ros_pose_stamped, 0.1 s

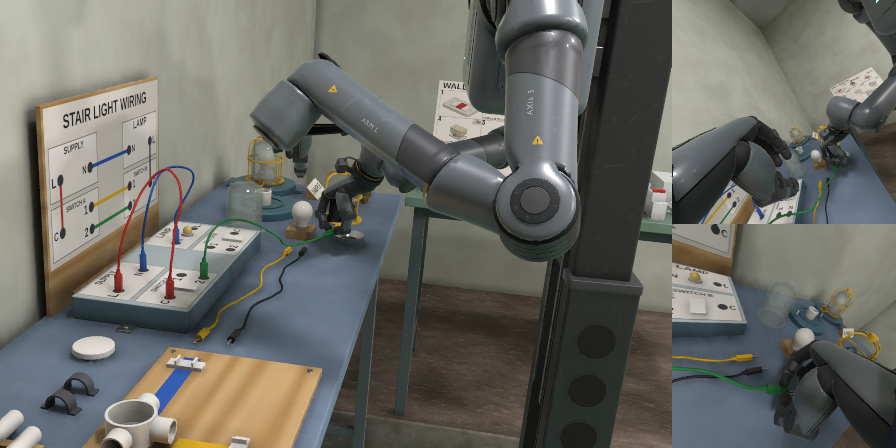R 346 -205 896, 6 12 -99, 62 -78 -6, 0, tips 17 34 107, 25 56 108, 6 44 68, -13 41 61. L 383 61 1102, -3 -57 -82, -29 79 -54, 27, tips 17 -25 124, 25 -68 125, 6 -68 125, -13 -40 67. Base. Camera 193 1232 1366, 10 -95 -30, -99 -12 6
right_pose: {position: {x: 0.3461, y: -0.2052, z: 0.8957}, orientation: {x: -0.942, y: -0.329, z: -0.050, w: 0.048}}
right_gripper: {position: 0.0000}
right_thumb: {thumb_x: 0.0169, thumb_y: 0.0339, thumb_z: 0.1070}
right_index: {index_x: 0.0248, index_y: 0.0561, index_z: 0.1085}
right_middle: {middle_x: 0.0056, middle_y: 0.0438, middle_z: 0.0684}
right_ring: {ring_x: -0.0133, ring_y: 0.0413, ring_z: 0.0610}
left_pose: {position: {x: 0.3826, y: 0.0606, z: 1.1021}, orientation: {x: 0.136, y: -0.944, z: 0.295, w: 0.057}}
left_gripper: {position: 0.0265}
left_thumb: {thumb_x: 0.0170, thumb_y: -0.0253, thumb_z: 0.1237}
left_index: {index_x: 0.0255, index_y: -0.0683, index_z: 0.1246}
left_middle: {middle_x: 0.0056, middle_y: -0.0683, middle_z: 0.1249}
left_ring: {ring_x: -0.0131, ring_y: -0.0403, ring_z: 0.0669}
base: {forward: 0.0000, left: 0.0000, turn_left: 0.000}

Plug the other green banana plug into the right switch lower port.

right_pose: {position: {x: 0.3518, y: -0.1964, z: 0.9115}, orientation: {x: -0.925, y: -0.359, z: -0.067, w: 0.103}}
right_thumb: {thumb_x: 0.0179, thumb_y: 0.0379, thumb_z: 0.1059}
right_index: {index_x: 0.0248, index_y: 0.0519, index_z: 0.1065}
right_middle: {middle_x: 0.0056, middle_y: 0.0438, middle_z: 0.0688}
right_ring: {ring_x: -0.0132, ring_y: 0.0413, ring_z: 0.0607}
left_pose: {position: {x: 0.3827, y: 0.0602, z: 1.1021}, orientation: {x: 0.137, y: -0.944, z: 0.295, w: 0.057}}
left_gripper: {position: 0.0270}
left_thumb: {thumb_x: 0.0170, thumb_y: -0.0250, thumb_z: 0.1237}
left_index: {index_x: 0.0255, index_y: -0.0680, index_z: 0.1244}
left_middle: {middle_x: 0.0056, middle_y: -0.0685, middle_z: 0.1250}
left_ring: {ring_x: -0.0131, ring_y: -0.0402, ring_z: 0.0675}
